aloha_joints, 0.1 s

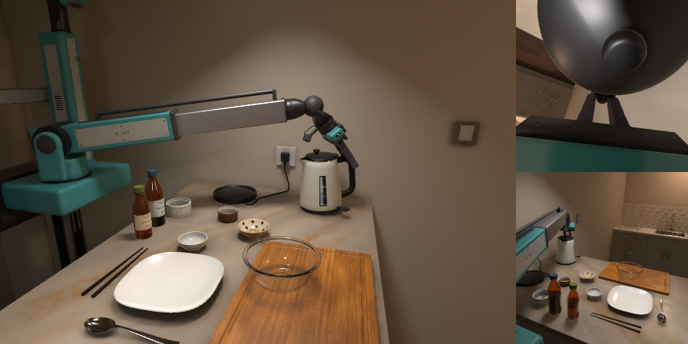R joints -20 97 346 3 -59 -5, 1008 361 171, 56 25 -79, -41 91 0, 24. Torso joints 669. Camera 990 -885 488, -26 92 -28, 96 27 0
[-0.349, 1.693, 0.346, 0.054, -1.038, -0.085, 0.19, 0.669]

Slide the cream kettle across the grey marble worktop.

[-0.344, 1.696, 0.343, -0.088, -1.035, 0.140, 0.00, 0.669]
